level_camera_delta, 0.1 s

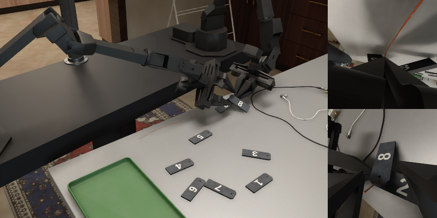R 200 491 823, 78 60 17, -26 57 -78, 40. L 224 509 850, -62 52 -59, 69 1 -72, 0. Camera 535, 0 54 84, 100 0 0

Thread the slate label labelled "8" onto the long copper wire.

R486485498501500500500 L500500500500500500500
